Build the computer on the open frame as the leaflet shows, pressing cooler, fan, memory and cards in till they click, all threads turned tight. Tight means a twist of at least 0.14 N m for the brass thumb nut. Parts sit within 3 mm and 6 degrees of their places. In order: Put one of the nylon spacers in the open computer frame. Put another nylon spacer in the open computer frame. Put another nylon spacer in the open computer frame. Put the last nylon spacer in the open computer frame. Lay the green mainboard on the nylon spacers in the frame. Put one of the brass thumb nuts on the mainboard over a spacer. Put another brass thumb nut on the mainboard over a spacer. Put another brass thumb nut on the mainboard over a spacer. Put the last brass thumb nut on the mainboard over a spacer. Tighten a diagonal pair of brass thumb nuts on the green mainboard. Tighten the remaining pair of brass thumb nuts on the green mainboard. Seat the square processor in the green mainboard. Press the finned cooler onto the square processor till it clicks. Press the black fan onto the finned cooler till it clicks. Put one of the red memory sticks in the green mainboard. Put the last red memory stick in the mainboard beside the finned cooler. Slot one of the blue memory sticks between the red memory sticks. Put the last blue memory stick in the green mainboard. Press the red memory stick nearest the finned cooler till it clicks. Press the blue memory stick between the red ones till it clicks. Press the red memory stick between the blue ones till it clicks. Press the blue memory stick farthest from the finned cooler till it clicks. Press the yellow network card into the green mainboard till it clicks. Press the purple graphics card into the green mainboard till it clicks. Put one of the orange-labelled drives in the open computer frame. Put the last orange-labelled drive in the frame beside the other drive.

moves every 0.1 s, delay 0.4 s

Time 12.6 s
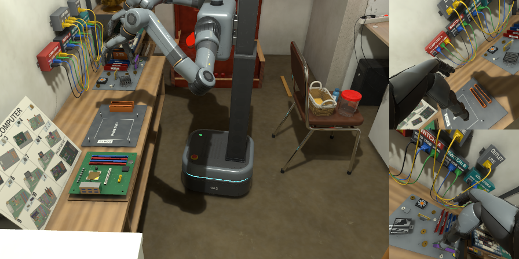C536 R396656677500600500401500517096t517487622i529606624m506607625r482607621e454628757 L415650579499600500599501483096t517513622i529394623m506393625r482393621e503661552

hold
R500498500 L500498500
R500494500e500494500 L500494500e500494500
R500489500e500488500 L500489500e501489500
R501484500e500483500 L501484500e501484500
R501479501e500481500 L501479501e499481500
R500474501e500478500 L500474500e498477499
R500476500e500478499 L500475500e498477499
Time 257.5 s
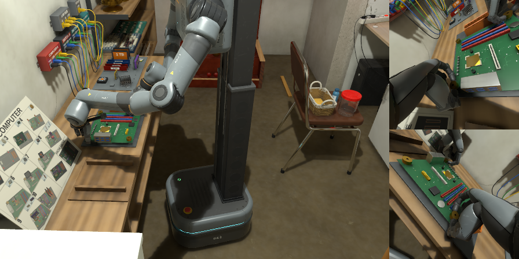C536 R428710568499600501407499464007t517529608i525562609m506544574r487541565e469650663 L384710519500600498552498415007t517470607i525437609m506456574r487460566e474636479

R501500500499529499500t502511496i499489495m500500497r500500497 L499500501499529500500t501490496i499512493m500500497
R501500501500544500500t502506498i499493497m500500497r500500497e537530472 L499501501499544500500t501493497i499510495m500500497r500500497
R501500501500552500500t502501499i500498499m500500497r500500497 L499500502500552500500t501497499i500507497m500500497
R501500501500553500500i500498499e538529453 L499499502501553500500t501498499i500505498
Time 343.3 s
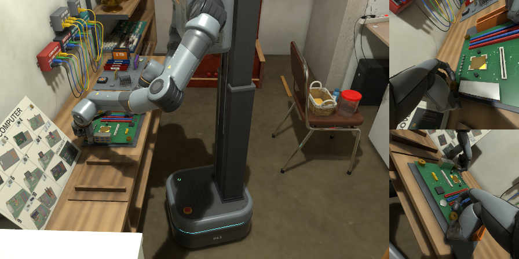C536 R428710568499600500414499450014t517525607i526567609m506544575r487540567e474649666 L384710519499600498565499424014t517475607i526433609m506456575r487460567e475628471

R501500500500520501500t500499500i500499499e518511485 L500501499500520500500t500498500i500499500
R502500500500527501500t501506498i500492496m500500498r500500498 L500500500500527500500t500498500
R501500500500532500500t502513494i499486492m500500497r500500497 L499500501500532500500t500497500
R502500501500533500500t503517493i499483490m500500497e524514468 L499499501500534500500t500501500i500501499
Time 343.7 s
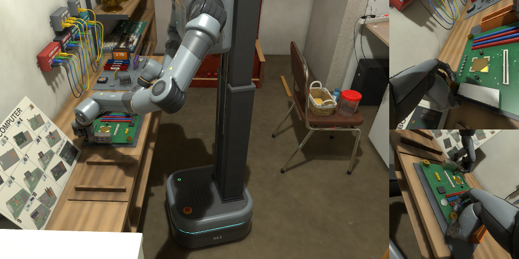C536 R428710568499600500414500449007t518529607i525562609m506544575r487540567e472648667 L384710519499600498566500425008t517470607i526436609m506456575r487460567e476629471

R502500501500534501500m500500497r500500497 L499498501501535500500t501494497i500508496m500500499r500500498
R502500501500534500500t506518492i499481489m500500497r500500497 L499499502500533499500t502487494i499515493m500500497r500500497
R502500501500531500500m500500497r500500497 L499499503500531499500t502483492i498517491
R502500500500525500500m500500497r500500497 L500499502500525500500m500500497r500500497
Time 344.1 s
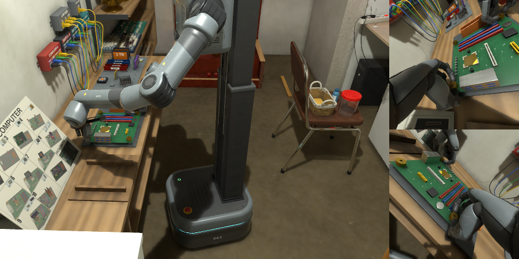C536 R428710568500600500401500487006t515530607i525561609m506544573r487540564e482654658 L384710519498600499531499405007t518469608i526434609m506456575r487460567e469626474

R502501500501514500500 L500499501500514500500t501483492i499516491m500500497r500500497
Rt509517491m500500497r500501497 Lm500500497r500500497
Lt500482491i499517490m500500497r500500497
Rm500500497 Lm500500497
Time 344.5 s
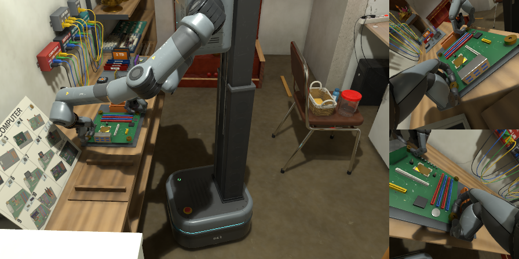C536 R428710569499600500406499533005t512531607i525560609m506544569r487540561e491658643 L383710520499600500484500401005t519468607i525437609m506456572r487460564e457625486

Rt510517491r500501499 Lm500500497r500499497
hold
Rt507512494i499488493m500501499 Lt500488495i499511495r500500499
Rt502503499i500497499m500500501 Lt500497499i500503499m500500501r500501501
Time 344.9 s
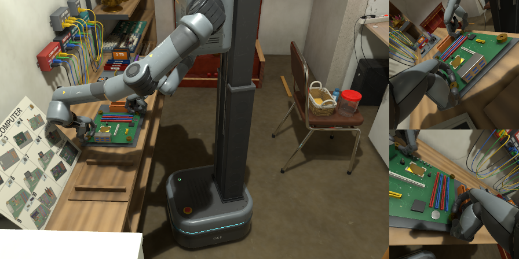C536 R428710569499600501409499541004t512531607i525560609m506544566r487541558e492658639 L383710520499600500478500403005t520468607i525437609m506456568r487460560e454624489

Rt500499500i500501500r500499501 Lt500501500i500499500r500501502
Rt500498500 Lt500502500i500498500
Rt499497500i500502500 Lt500502500i500498500
R501501500t499496500i500503500 Lt500502501i500498500
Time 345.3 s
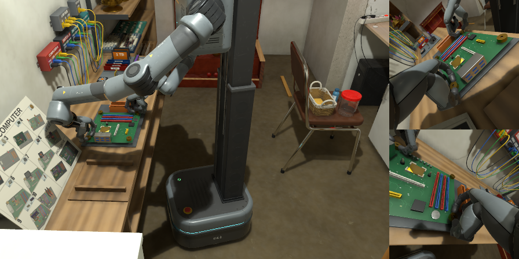C536 R428710569499600501409499541005t512531607i525560609m506545564r487542557e492658639 L383710520499600500478500403005t520468607i525437609m506456566r487459558e454624489

Rt501493500i501508500m500500502r500500502 Lt499505500i500496500m500500502r500500502
Rt503495500i501508499m500500506r500499505 Lt498506500m500500505r500500504
Rt504497501i500505500m500500506r500499506 Lm500500506r500500505
Rt503499500i500501500m500500506r500500506 Lt499502500m500500505r500500504
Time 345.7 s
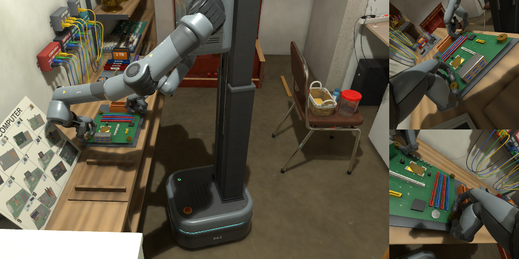C536 R429710569499600501409499541008t512529607i525562609m506544565r487541558e492659639 L383710520499600500477500403009t520471608i526435609m506456567r487460560e454624490

R500498500t502500500m500500504r500500504 L500498500t499500500m500500503r500500503
R500492500i500499500m500500503 L500493500m500500502
R500484500t501500500e498500502 L501486499
R500476500e498500501 L501477500
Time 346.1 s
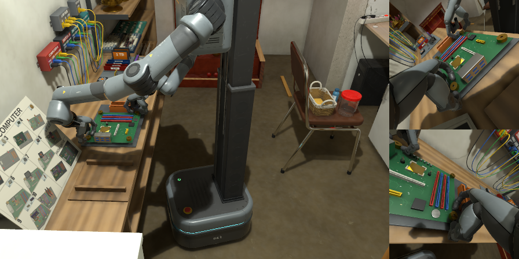C536 R429710569499600501409499541017t515524608i526570609m506544571r487540563e492658639 L383710520499600500477500403016t518476608i526431609m506456572r487460564e454624490

R500471502e500500501 L500470500
R499471508 L500467500
R497477519t500496500i500504500 L501467500e503485483
R496487534501501500500 L502467499
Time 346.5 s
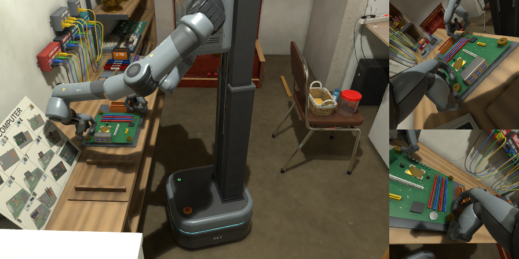C536 R429705569499600501409499541017t517523607i526569609m506544575r487540566e492658639 L384705520499600500477500403016t517476608i526431609m506456575r487460566e454623487

R494495546502501500500t500496500 L506470496
R494499552502501499500e509488539 L513474492500498499500
R494500553502501499500e509485540 L521479487500496500500
R494500552503501500500e510482539 L530485481500495500500
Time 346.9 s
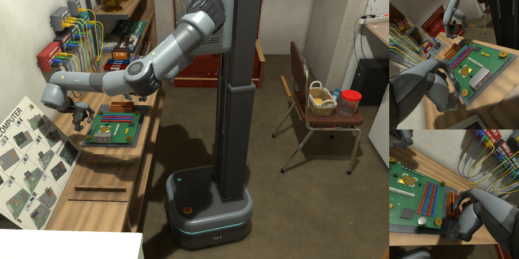C536 R428694574499600501409499541019t517522607i526571609m506544575r487540566e493658642 L384691520499600500477499403016t517476608i526431609m506456575r487460566e457618479

R494500552 L538489476500494500500
R494500552502500499500 L542493474501493500500
R493500554503501499500 L545497473501493499500
R493500554e510472532 L545499473500493499500
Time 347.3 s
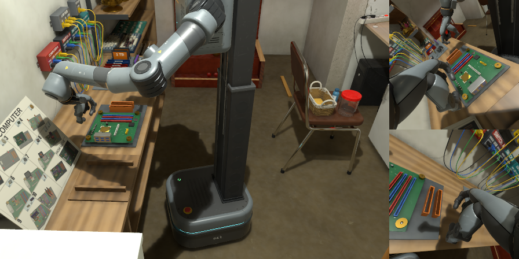C536 R425694597500600503409499542023t517519607i526573609m506544575r487540566e497653658 L391681516498600499481499402016t517476608i526431609m506456575r487460566e463613470

R493500553502501500500e509469531 L544500473500493499500e544476481
R493500552502501500500e510469527 L544500472500493499500
R494500553503501499500e510469523 L543500472500493500500
R494500553e510469520 L544500473501493500500
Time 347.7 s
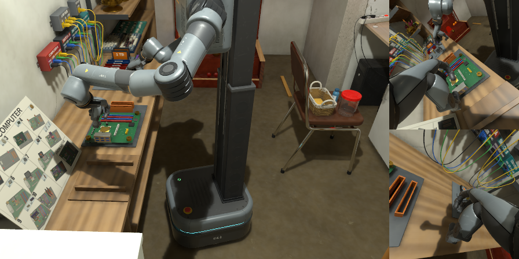C536 R422694620501600507410498543023t517519607i526573609m506544575r487540566e503643673 L409678504499600500491499400016t517476608i526431609m506456575r487460566e483608456

R494500552502501500500e509469517 L544500473501493499500
R493500553503501500500e507471515 L545500472500493499500
R493500554503501500500e506473512 L544500472500493500500
R493500554503501500500e506476510 L545500472500493500500
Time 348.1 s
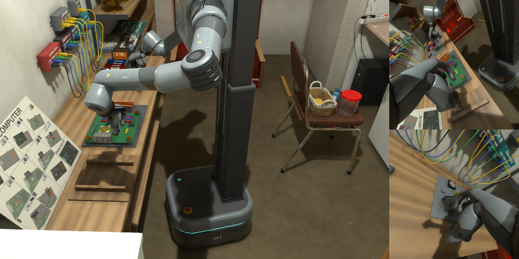C536 R419694643503600509410498543023t517519607i526573609m506544575r487540566e507629685 L428678492498600499502499400016t517476608i526431609m506456575r487460566e502597449

R494500553e504478508 L543499473500493499500
R494500553502501499500e502481507 L540499475500493499500
R493500554503501499500e500484506 L534500478500494500500
R493500553e498486505 L524500484500496500500
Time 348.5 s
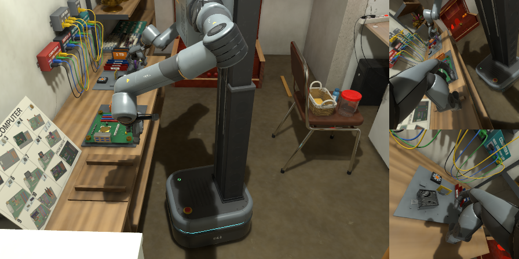C536 R417694665503599512410497544023t517519607i526573609m506544575r487540566e510616692 L447678481498600500512500401016t517476608i526431609m506456575r487460566e516579449

R494500552502501500500e497487505 L514500491500498499500
R493500553503501500500e494489505
R493501553e492491505 L502500499
R493501552502500500500e490493505 L500500500
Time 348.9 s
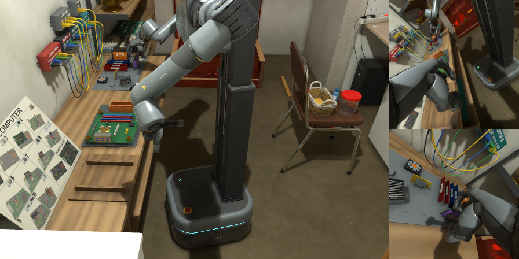C536 R414694689504599515411497545023t517519607i526573609m506544575r487540566e511607695 L464678470498600499522500402016t517476608i526431609m506456575r487460566e521564453

R494505548502501499500
R496515535
R498523521502500500500
R499522509
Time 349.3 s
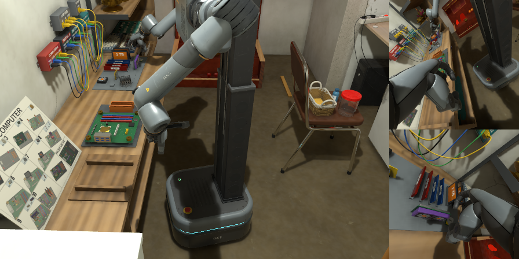C536 R411694711505598518411496546023t517519607i526573609m506544575r487540566e508602697 L466678469499600499523499403016t517476608i526431609m506456575r487460566e522561454

R500516501
R500508499
hold
hold
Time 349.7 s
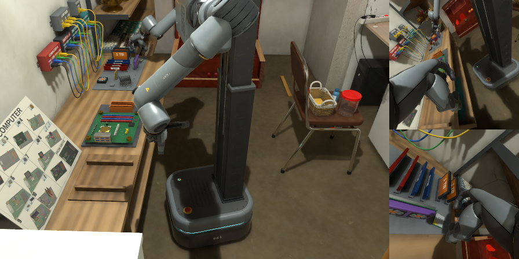C536 R409701725506598520411496546023t517519607i526573609m506544575r487540566e504605698 L466678469499600499523499403016t517476608i526431609m506456575r487460566e522561454

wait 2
R500504500499500500500
R500509500499499501500
R500514501499499501500
R501518501
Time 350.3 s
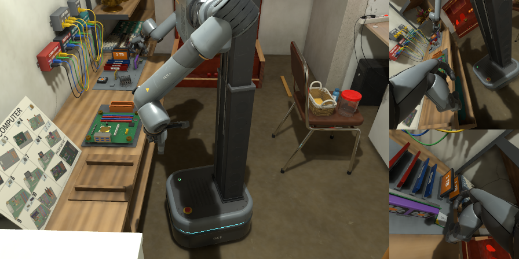C536 R409704725506598520411496546023t517519607i526573609m506544575r487540566e503609697 L466678469499600499523499403016t517476608i526431609m506456575r487460566e522561454

R500519500
R500517500
R500513500
R500509499
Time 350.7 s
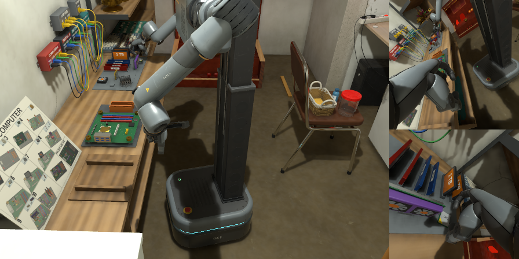C536 R409709725505598519411495545023t517519607i526573609m506544575r487540566e503612696 L466678469499600499523499403016t517476608i526431609m506456575r487460566e522561454

hold
R500501500
Rt501502500i500498500
Rt500505500i499495500
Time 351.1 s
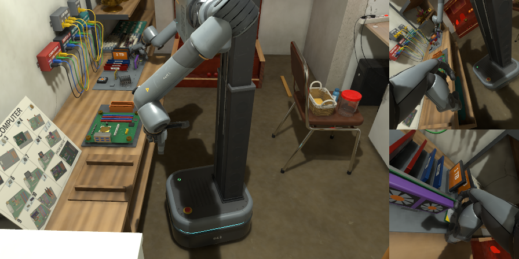C536 R409715725505598519411495545023t517519607i526573609m506544575r487540566e502619693 L466678469499600499523499403016t517476608i526431609m506456575r487460566e522561454

hold
Ri500495500 L500500500
Rt500499500i500499500
Rt501501499i500497499m500500499r500500499
Rt501502499m500500497r500500497
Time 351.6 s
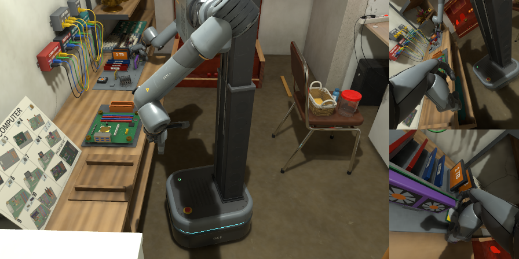C536 R409716725504598519411495545020t517521607i526571609m506544575r487540566e502620693 L466678469499600499523499403016t517476608i526431609m506456575r487460566e522561454

Rt501504499i500496499
Rm500500497r500500497
Rm500500497r500500497
Rm500500497
